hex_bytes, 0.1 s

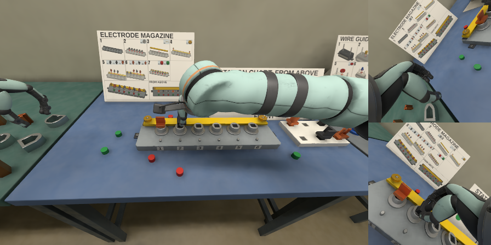R -3 260 320, -14 98 13, -5 -14 99, 23, tips 12 21 104, 18 56 106, 3 57 105. L -358 205 252, 0 100 0, -16 0 -99, 35, tips 13 -15 105, 17 -63 106, 4 -63 105. Base. Head -3 18. Camera 341, 1 65 76, 100 -2 0

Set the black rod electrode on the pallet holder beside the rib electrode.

80680E81585B7B0801E718008008008008008008008008008008008008008008008F5800800800800800800800800800800800800800800
